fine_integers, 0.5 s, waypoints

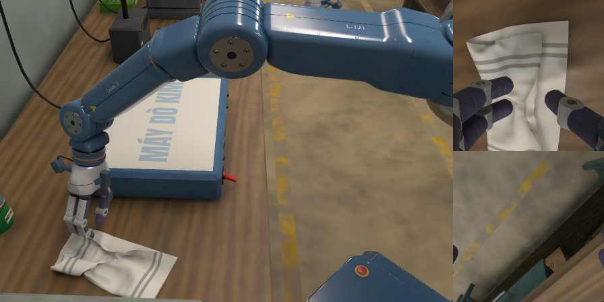R 659 -225 942, 0 0 -100, 0 100 0, 126, tips 0 -75 146, 12 74 147, -12 74 147. L 509 656 869, -11 23 -97, 41 -88 -25, 28, tips 0 24 146, 12 -22 147, -12 -22 147. Camera -88 850 1549, 55 -52 -65, -68 -73 1
65863,-22498,94174,0,-31380,1,12610,0,-7487,14559,1152,7361,14675,-1151,7361,14675,50889,65638,86872,-28225,-6224,819,2840,0,2372,14559,1152,-2179,14664,-1151,-2177,14656

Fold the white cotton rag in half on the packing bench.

65958,-22508,94119,0,-31398,4,12610,0,-7487,14559,1152,7361,14675,-1151,7361,14675,51184,65648,86872,-28100,-6498,791,2912,0,2393,14583,1151,-2256,14686,-1151,-2254,14677
